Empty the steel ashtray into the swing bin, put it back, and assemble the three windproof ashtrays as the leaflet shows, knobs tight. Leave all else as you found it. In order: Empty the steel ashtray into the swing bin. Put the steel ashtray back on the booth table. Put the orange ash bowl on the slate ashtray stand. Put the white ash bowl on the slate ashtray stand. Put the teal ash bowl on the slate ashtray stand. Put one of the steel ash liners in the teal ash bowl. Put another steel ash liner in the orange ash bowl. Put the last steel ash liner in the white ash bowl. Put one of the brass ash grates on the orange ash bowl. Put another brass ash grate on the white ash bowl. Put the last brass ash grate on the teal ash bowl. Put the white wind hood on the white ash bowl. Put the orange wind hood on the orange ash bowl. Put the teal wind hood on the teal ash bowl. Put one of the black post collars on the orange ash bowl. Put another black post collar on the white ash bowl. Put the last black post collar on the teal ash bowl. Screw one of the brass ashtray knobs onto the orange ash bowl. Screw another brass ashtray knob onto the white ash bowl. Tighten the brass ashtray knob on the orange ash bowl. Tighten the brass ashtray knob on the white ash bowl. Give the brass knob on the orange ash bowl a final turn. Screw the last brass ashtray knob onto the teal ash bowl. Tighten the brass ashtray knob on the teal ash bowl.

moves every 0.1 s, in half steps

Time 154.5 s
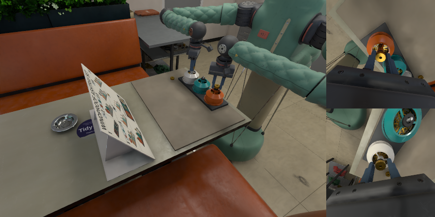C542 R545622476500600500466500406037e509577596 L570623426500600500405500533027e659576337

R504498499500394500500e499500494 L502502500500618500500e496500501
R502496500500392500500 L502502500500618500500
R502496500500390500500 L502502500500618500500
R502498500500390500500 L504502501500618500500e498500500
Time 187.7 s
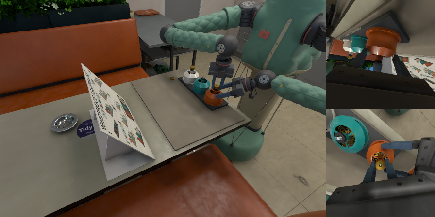C542 R570623426501600500593499464027e509590535 L572629425423556531463500407073e712594330

R499504506502620502500e504520497
R499504506502620502500
R497502505500620502500
R497502505500618500500e504520499
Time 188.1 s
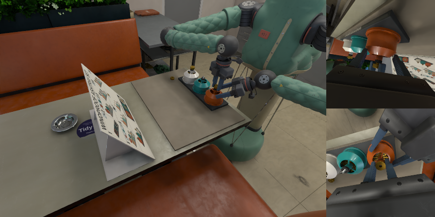C542 R570623426500600500537500407026e510594535 L572629425423556531463500407073e712594330

R497502505500618500500
R497502505500618500500e504512497
R497502505500602502500e496478499
R497502505500582502500e494472501
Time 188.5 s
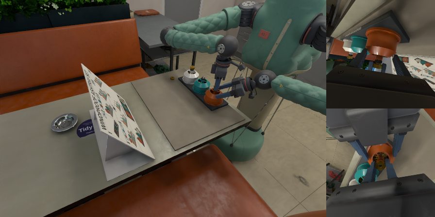C542 R570623426500600500471500404027e510593535 L572629425423556531463500407073e712594330

R499502504500548500500
R501502504500520500500
hold
hold
R501502504500502500510
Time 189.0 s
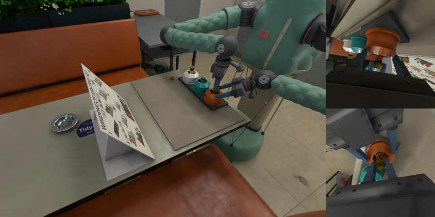C542 R569623427500600500452500412027e510591535 L572629425423556531463501407073e712594330

hold
hold
R500500502
R500496502500498500500
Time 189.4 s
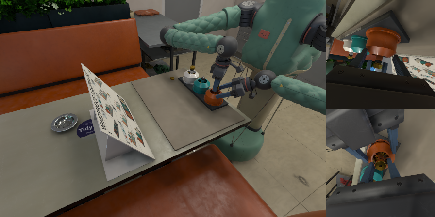C542 R569624427500600500452500412037e510592535 L572629425423556531463501407073e712594330

R500494502500476500500
R500492502500448500500
R500492502500420500500
R500494502500404500500e497484496
